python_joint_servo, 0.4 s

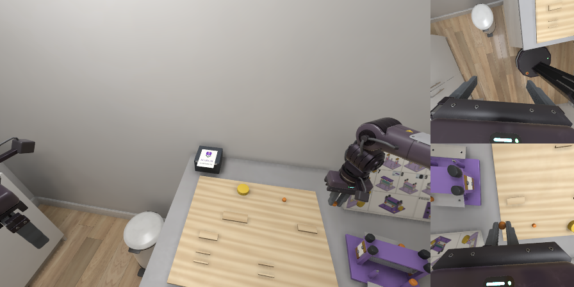R joints 105 88 -120 90 -75 1 -58, 382 -536 155, 0 0 -100, 50 87 0, 15. L joints 145 46 -139 111 -73 31 98, 453 269 351, 0 0 -100, -72 -70 0, 110. Torso joints 876. Base. Camera 138 -29 737, 73 -25 -64, -32 -95 0
right.servo_j([1.833, 1.533, -2.093, 1.575, -1.308, 0.009, -1.010])
right.gripper.move(0.015)
left.servo_j([2.534, 0.808, -2.429, 1.939, -1.277, 0.541, 1.707])
left.gripper.move(0.110)
torso.move(0.876)
base.move(0.000, 0.000, 0.000)

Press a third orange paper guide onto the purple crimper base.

right.servo_j([1.834, 1.523, -2.092, 1.583, -1.312, 0.006, -0.994])
right.gripper.move(0.009)
left.servo_j([2.529, 0.812, -2.440, 1.924, -1.275, 0.540, 1.688])
base.move(-0.022, -0.032, -0.151)
